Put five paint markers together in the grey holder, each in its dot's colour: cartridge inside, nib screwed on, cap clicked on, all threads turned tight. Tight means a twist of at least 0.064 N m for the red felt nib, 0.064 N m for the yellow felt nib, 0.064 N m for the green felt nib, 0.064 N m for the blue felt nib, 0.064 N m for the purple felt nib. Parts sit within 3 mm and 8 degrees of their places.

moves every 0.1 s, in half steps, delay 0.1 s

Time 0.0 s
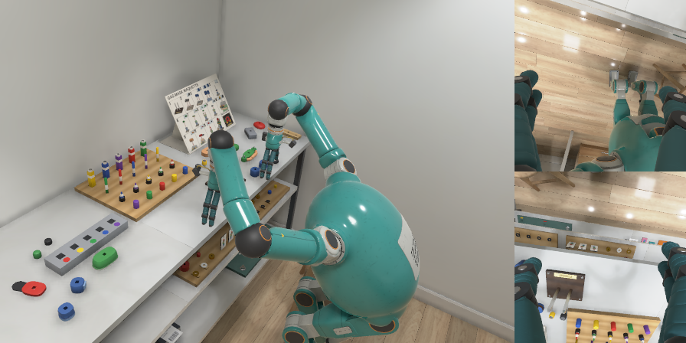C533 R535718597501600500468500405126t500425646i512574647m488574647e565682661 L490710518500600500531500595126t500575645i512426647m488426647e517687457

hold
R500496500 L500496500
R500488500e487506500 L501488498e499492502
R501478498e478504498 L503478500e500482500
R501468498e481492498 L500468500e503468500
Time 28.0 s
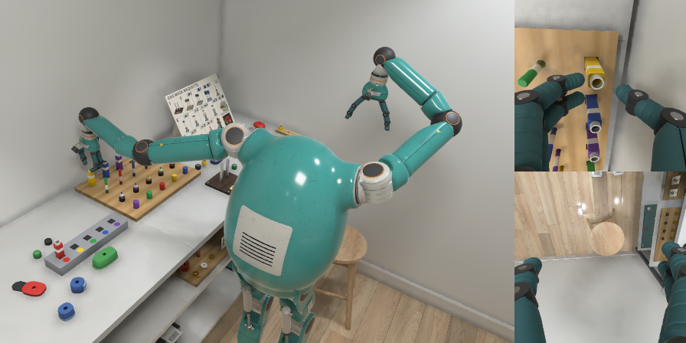C533 R620666605500600500415500553126t500425646i512574647m488574647e668641559 L353749619486599508415483550034t500526645i512475646m488475646e423700573

L501536496
L500552497e511530506
L500558500
L500550500
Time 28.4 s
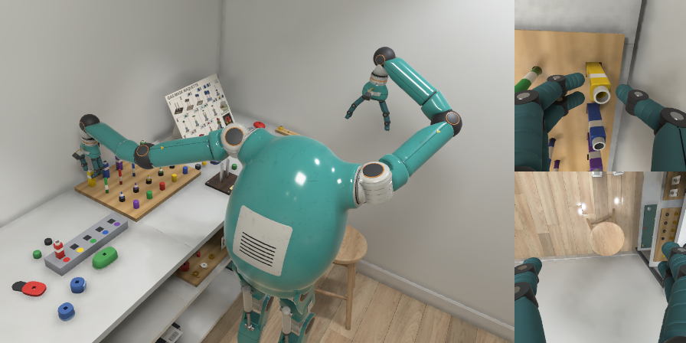C533 R620666605500600499415500553126t500425646i512574647m488574647e668641559 L353761618486599508415484550034t500526645i512475646m488475646e425705574

L500536500
L500518500
hold
hold
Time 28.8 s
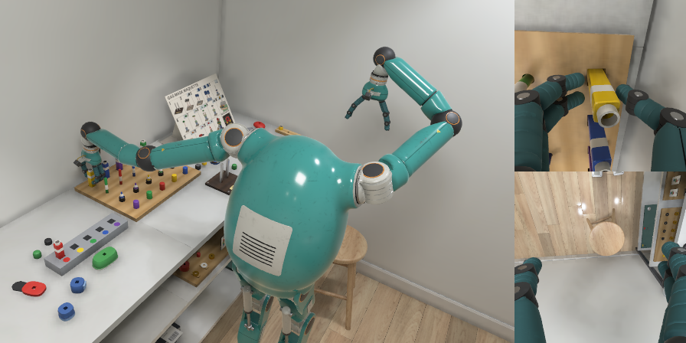C533 R620666605500600500415500553126t500425646i512574647m488574647e668641559 L353764618486599508415483550034t500526645i512475646m488475646e426707575

L501500498502496501500t500497500i500503500m500503500
L501502498t500496500i500504500m500504500
L501502498500498500500i500504500m500504500
Lt500496500i500504500m500504500
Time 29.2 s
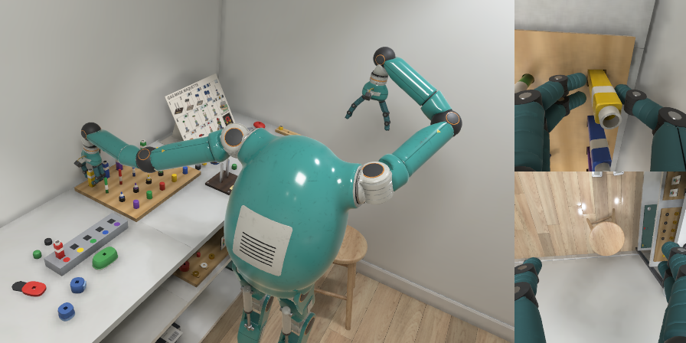C533 R620666605500600500415500553126t500425646i512574647m488574647e668641559 L354765618485599509414483548027t500523645i512478646m488478646e426707574

Lt500496500i500504500m500504500
L500498500i500504500m500504500
L500486500t500496500i500504500m500504500
L501470498t500496500i500504500m500504500
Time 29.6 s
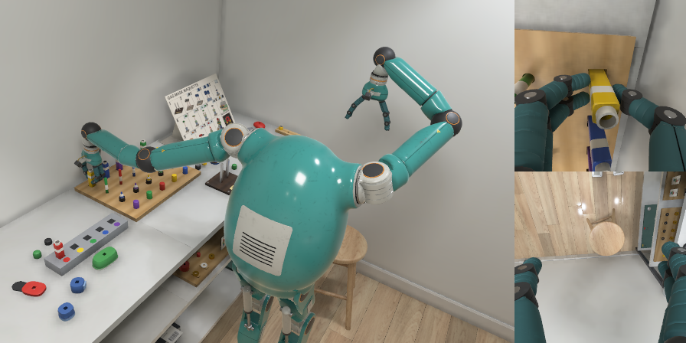C533 R620666605500600499415500553126t500425646i512574647m488574647e668641559 L354763618485599508414483548020t500519645i512482646m488482646e426707574

L502454488t500501500i500499500m500499500
L504448473t500497499i500503499m500503499
L509450443498500499500t500493497i500506498m500506498
L513458416498500496500t500489496i500508497m500508497e506498428
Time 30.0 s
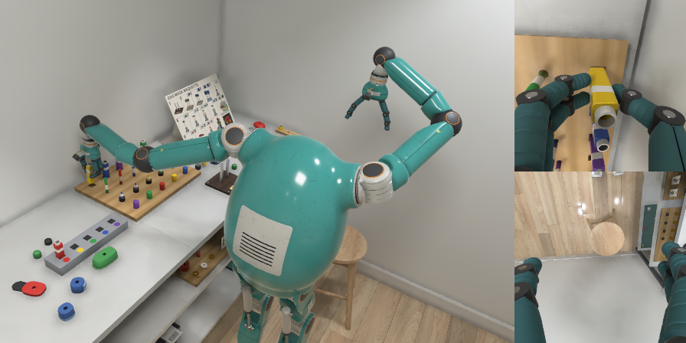C533 R620666605500600499415500553126t500425646i512574647m488574647e668641559 L355753612485599508414483548018t500518645i512483646m488483646e425704565

L514468402e511504422
L515480397500502497500i500508498m500508498e516504418
L515486394498502496500e521500422
L517490396e520500429
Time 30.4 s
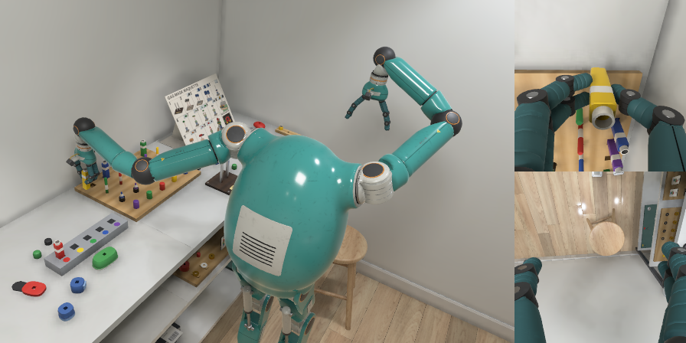C533 R620666605500600500415500553126t500425646i512574647m488574647e668641559 L358747589487599507414485549017t500517645i512484646m488483646e428704548

L517494396498500496500i500508497
L517498396498500496500
L515500394498502496500
L515502394
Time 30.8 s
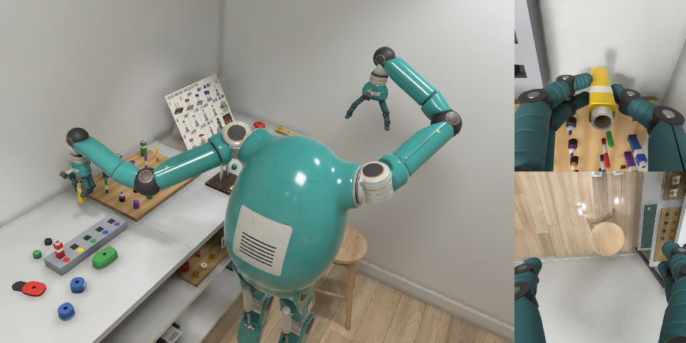C533 R620666605500600499415500553126t500425646i512574647m488574647e668641559 L362746566490599506414488549017t500517645i512484646m488484647e435703532

L517502396498500496500e531500451
L517504396498500496500
L517508396
L515510397500500497500
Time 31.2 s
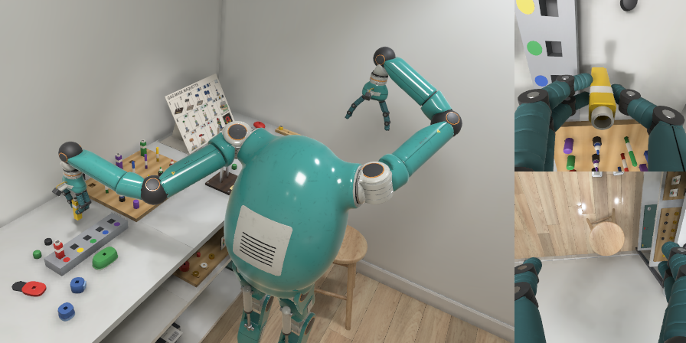C533 R620666605500600500415500553126t500425646i512574647m488574647e668641559 L366747542492600505414491550017t500517645i512484646m488484647e442703522

L514518402
L513526410498502499500e524504476
L511530438
L506530467498500499500
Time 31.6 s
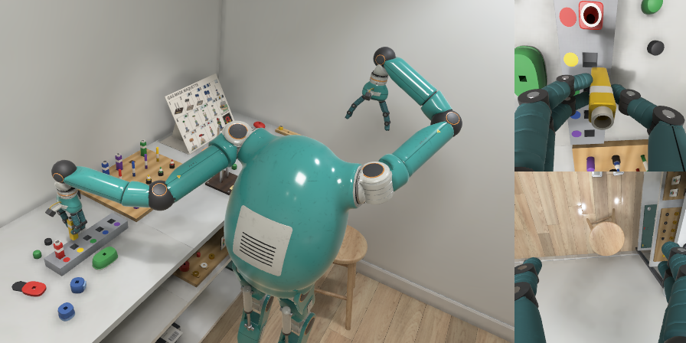C533 R620666605500600500415500553126t500425646i512574647m488574647e668641559 L369752524494600505414492550017t500517645i512484646m488484647e447703516

L501520486
hold
hold
hold
hold
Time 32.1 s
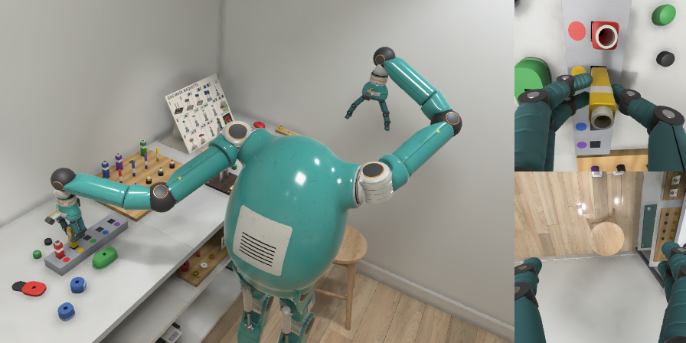C533 R620666605500600499415500553126t500425646i512574647m488574647e668641559 L370755522494600505414493550017t500517645i512484646m488484647e447703516

L500502503500498497500
L498504503498496493500
L498506503
L499506502
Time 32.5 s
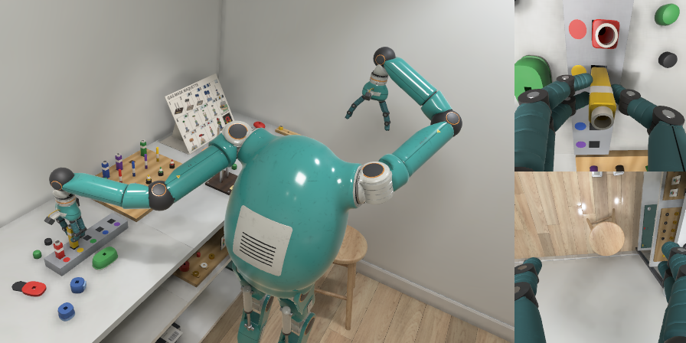C533 R620666605500600500415500553126t500425646i512574647m488574647e668641559 L369756522497600504413496549017t500517645i512484646m488484647e445703518

L501510498
L501514498
L500520500
L500522500
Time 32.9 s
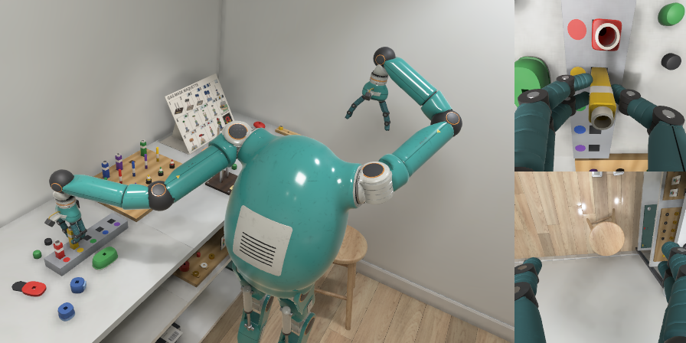C533 R620666605500600500415500553126t500425646i512574647m488574647e668641559 L369759522497600504413496549017t500517645i512484646m488484647e445704518

L500520500
L500518500
L500514500
L500510500
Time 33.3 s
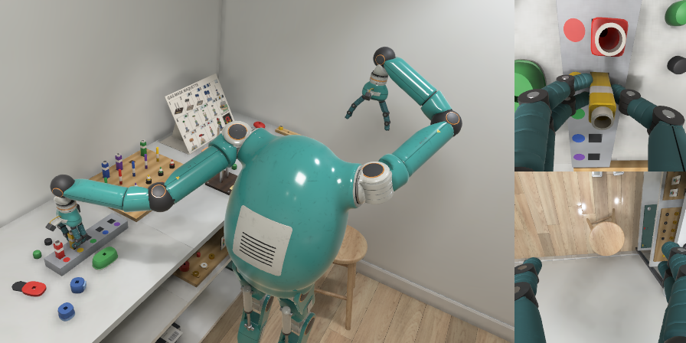C533 R620666605500600500415500553126t500425646i512574647m488574647e668641559 L369763522497600504413496549017t500517645i512484646m488484647e446706519

hold
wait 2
Lt500496499i500504499m500504499
L500498500t500499500i500501500m500501500
Lt500502500i500498500m500498500
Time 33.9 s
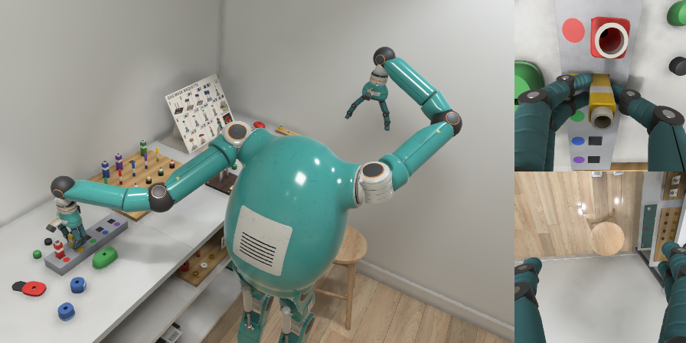C533 R620666605500600500415500553126t500425646i512574647m488574647e668641559 L369763522497600503413496549017t500518645i512484647m488483647e446706519

L500498500t500503500i500497500m500497500
L500490500t500504500i500496500m500496500
L500476500t500506500i500493500m500493500
L499454502e501486496
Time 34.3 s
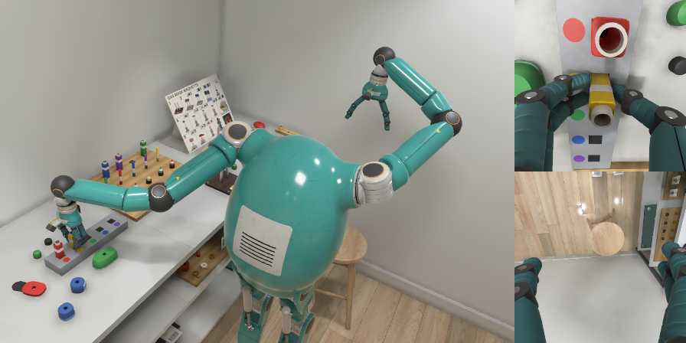C533 R620666605500600500415500553126t500425646i512574647m488574647e668641559 L370761522497600503413496549026t500523645i512479647m488479647e446705518

L500434503
L502414507502500501500
L502398514
L503396525e491458495
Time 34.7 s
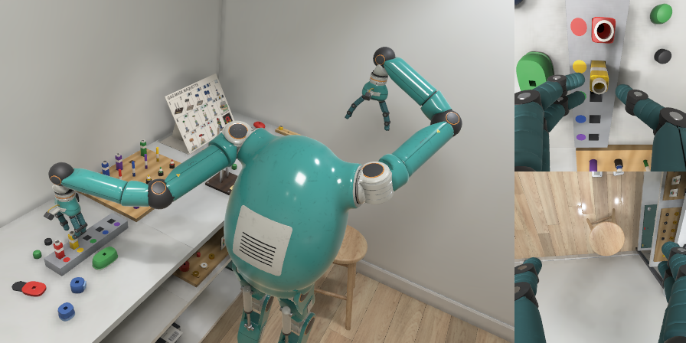C533 R620666605500600500415500553126t500425646i512574647m488574647e668641559 L370742524496600504413495549033t500526645i512475647m488475647e445697515

L506406538500500500500e489468501
L508438555499500502500
L511466570
L513488587502500501500
